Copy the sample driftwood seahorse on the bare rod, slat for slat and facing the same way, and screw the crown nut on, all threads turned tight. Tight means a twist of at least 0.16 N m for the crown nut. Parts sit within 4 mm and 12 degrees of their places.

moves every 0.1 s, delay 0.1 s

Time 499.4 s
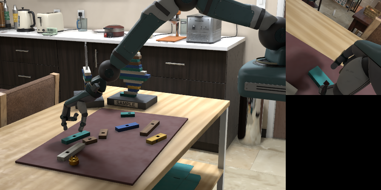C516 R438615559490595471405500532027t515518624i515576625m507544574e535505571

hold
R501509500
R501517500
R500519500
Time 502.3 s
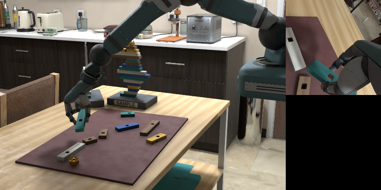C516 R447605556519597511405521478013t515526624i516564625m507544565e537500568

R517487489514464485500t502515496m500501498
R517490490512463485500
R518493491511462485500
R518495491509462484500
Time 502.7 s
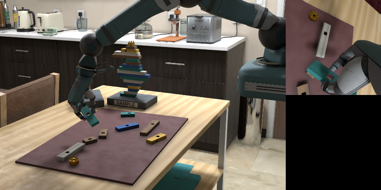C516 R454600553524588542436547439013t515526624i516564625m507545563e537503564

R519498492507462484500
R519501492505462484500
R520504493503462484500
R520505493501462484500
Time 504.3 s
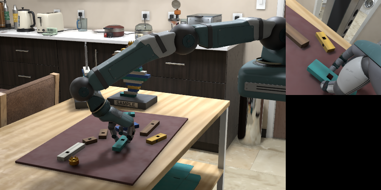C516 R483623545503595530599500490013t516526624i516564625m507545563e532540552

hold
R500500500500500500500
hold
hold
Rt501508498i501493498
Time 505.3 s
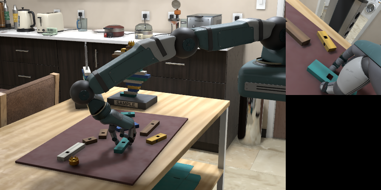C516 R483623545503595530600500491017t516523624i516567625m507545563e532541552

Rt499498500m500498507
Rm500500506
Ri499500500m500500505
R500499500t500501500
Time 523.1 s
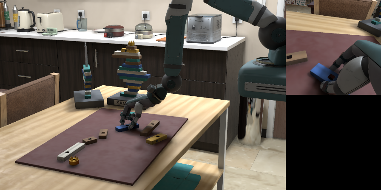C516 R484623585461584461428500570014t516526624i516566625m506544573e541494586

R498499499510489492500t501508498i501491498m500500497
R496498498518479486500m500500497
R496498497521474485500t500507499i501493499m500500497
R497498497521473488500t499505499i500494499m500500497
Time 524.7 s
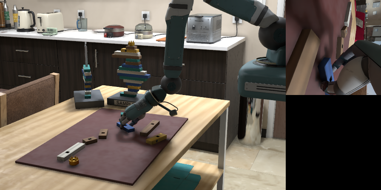C516 R484624584457574551423500436013t515526624i515565625m507544568e540494578

R500500500501499501500t500503499
Ri500497499m500500501
Rt500502500i500498500m500500502
R500498501t500505499i500497499m500500503
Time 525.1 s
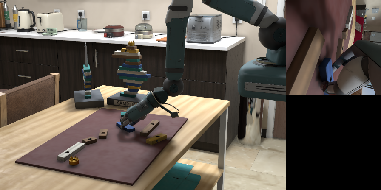C516 R484623584454572552425500434014t515525624i515565625m507544568e539495577

R498490504500501500500t501511498i501490498
R496480508500502500500t502518495i503483495m500500499
R492470516500504500500t502521494i504479493m500500497
R488465523500505500500
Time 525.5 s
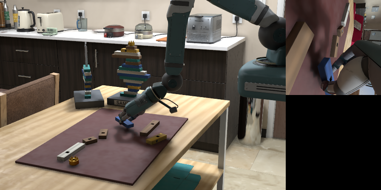C516 R482617586455572553423500436012t516527624i515564625m507544569e542491578

R484462530500506500500t502521494i503479493m500500497
R481460536500507500500m500500497
R479459539500508500500
R479461541500507500500
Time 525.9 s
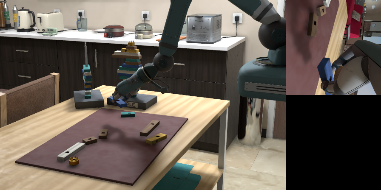C516 R474598602461572557417500444012t516527624i516564626m507544564e553478585

R479462542500507500500m500501498
R478463542500507500500
R478464543500507500500
R478464544500507500500
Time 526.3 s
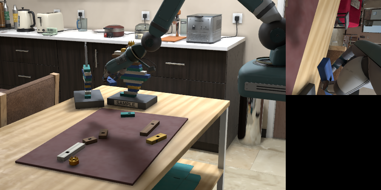C516 R465584618467572561412500452012t516527624i516564626m507545563e558474589

R478465543500506500500
R478466543501506500500
R478467544501506501500
R477468545500506501500
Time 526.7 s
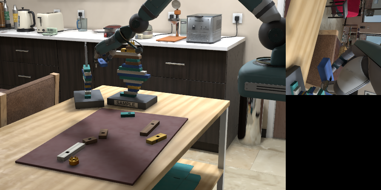C516 R456569636473572563408500461012t516527624i516564626m507545563e560473594

R476469546500505500500
R476470546501505500500
R477471546501505501500
R477474546500505501500
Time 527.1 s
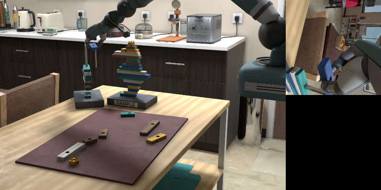C516 R445555656478572565405500468012t516527624i516564626m507545563e557478600

R478480543500504500500
R480487538501503500500
R485497528501502501500t503521493i502480493
R490505519501502501500
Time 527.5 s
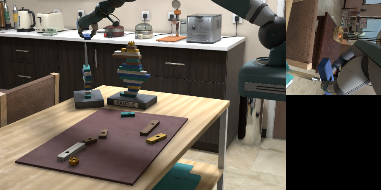C516 R436548674482573567403501474012t516527624i516564626m507545563e550490608

R495506510
hold
hold
hold
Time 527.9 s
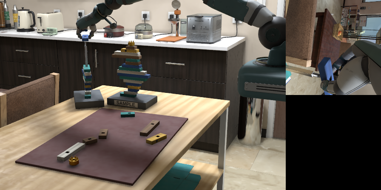C516 R434550677483572567403500475012t517527624i515564625m507545562e548496611

R499501500499500499500
R498504501498501497500
R498509500
R499513500499500499500
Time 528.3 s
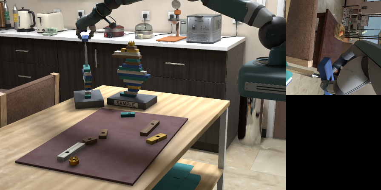C516 R434552678485574566403502475012t517527624i515564625m507545562e546499612

R500513500
R501514500
R500514500
R500512500
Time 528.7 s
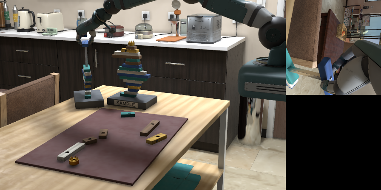C516 R434557677485574565403502475012t517527624i515564625m507545562e546501612

R500508500
R500505500
hold
hold
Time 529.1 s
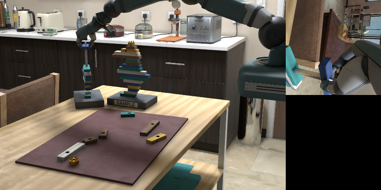C516 R434560677485574565403502475012t517527624i515564625m507545562e545502612

R500519500
R500539500t501521494
R499549500
R500545500
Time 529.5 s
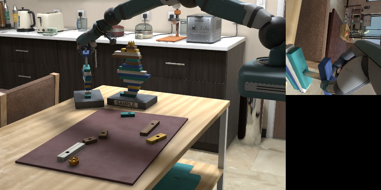C516 R434574677485574565403502475012t517527624i515564625m507545562e544507613

R500529500
R500513500
R500504500
R500502500
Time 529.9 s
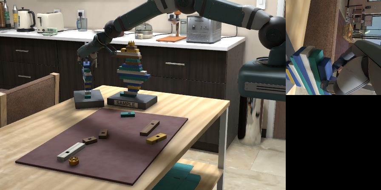C516 R434582677485574565403502475012t517527624i515564625m507545562e542510614

hold
hold
Rt500516495i503485495
Rt500506499i501495499
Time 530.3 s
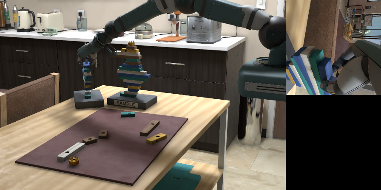C516 R434582677485574565403502475012t516527624i515564625m507545562e542510614

Rt500499500i500501500
Rt500497500i499503500
Rt501495500i500505500
Rt500493500i500509500m500499505
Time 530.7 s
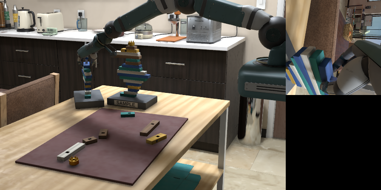C516 R434582677485574565403502475016t516524624i515566626m507545562e542510614

Rt499496500i500507500m500499506
R500499500t499499500m499500506
Rm499500506
Rm500500506
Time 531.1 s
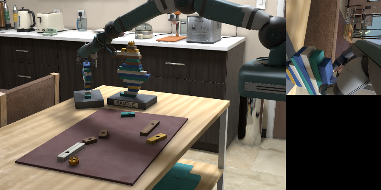C516 R434582677485574565403502475024t516519624i515574626m506544569e542510614

Rm500499504
Ri500499500m500500502
R500499498
R503495490
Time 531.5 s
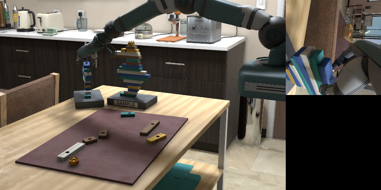C516 R434582677485574565403502475023t516520624i515574626m506543574e542510614

R506491479499499500500
R509489466497499500500
R511491457495499501500
R513495449492500501500
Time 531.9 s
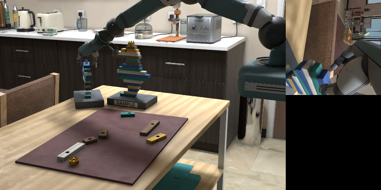C516 R437578663483577562404500473023t516520624i515574626m506543574e546497608

R515499445490501500500
R515503442488502500500
R514506441487503500500
R514509442487503500500
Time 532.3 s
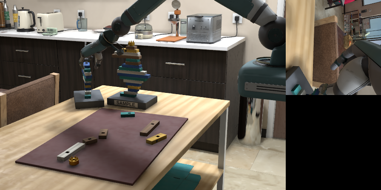C516 R443579642483584551403495476023t516520624i515574626m506543574e549488601

R514512442487504499500
R514515443486504498500
R514516443486504498500
R514518443487504498500
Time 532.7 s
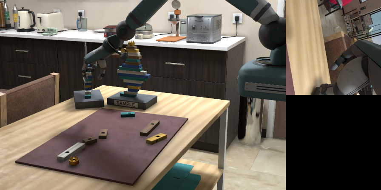C516 R451586613487594532402492483023t516520624i515574626m506543574e551481590

R513519444487505498500
R513522445487505497500
R513524446487505497500
R513527446488505496500
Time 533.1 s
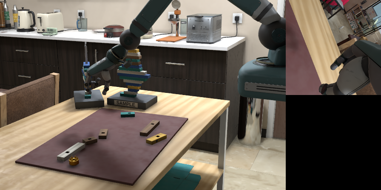C516 R456594592492598516401493491023t516520624i515574626m506543574e551480584

R512530449488505496500
R510531455490504496500
R509531464492503497500
R506528475494503498500
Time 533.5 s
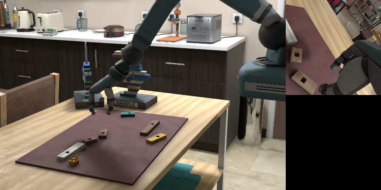C516 R462607571498600501400498498023t516520624i515574626m506543574e546485576

R503523485
R502513493
R501504497499500500500
hold
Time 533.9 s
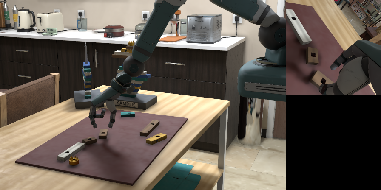C516 R463615566499600497400499501023t516520624i515574626m506543574e542490573

R500500500500500500500
R500501500
R500508500
R500516500499501500500
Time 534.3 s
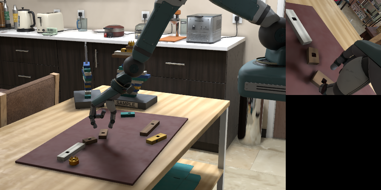C516 R463616566499600497400499501023t516520624i515574626m506543574e542491573

R499519500
R499516500500500500500
R501509500
hold
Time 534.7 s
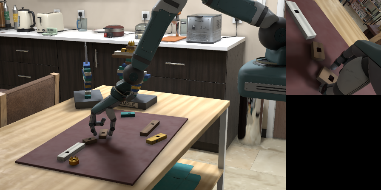C516 R463623566500600496400500501023t516520624i515574626m506543574e539496573

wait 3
Rt499505500i500494500
hold
Ri500494500
Rt500501500
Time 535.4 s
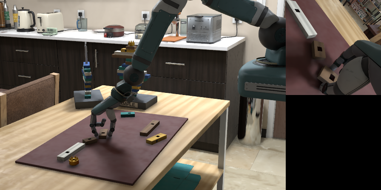C516 R463623566500600496400500501017t515524624i515569626m506543574e539496573

Rt501505499i501494499
Rt500503500i500499500
Rt500503499i500495499
Rt501505499i501493498m500500497
